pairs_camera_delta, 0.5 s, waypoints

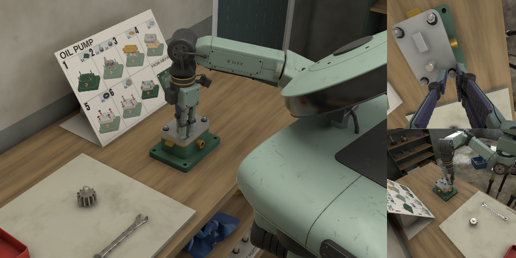R -28 0 1283, -1 82 57, 57 48 -67, 17. Base. Camera 848, 1 -82 -57

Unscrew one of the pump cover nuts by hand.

position x=+0 y=+0 z=+0 rotation rx=+0.0 ry=-0.1 rz=-0.1 grip=-17 | base forward=+0 left=+0 turn_left=+0.0
